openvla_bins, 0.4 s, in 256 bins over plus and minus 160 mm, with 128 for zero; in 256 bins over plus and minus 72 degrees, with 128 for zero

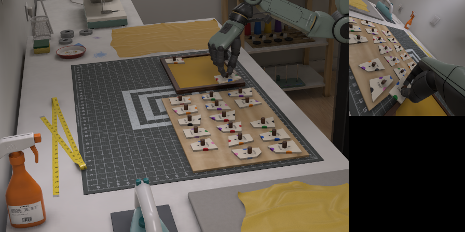R 174 -151 1949, 4 90 43, -80 29 -52, 0, tips 19 43 148, 21 70 150, 8 54 76, -13 51 68. Base. Camera 795, -5 -90 -44

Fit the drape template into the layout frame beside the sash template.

97 91 207 128 129 128 0 128 128 128 128 128 128 128 128 128 128 128 128 128 128 128
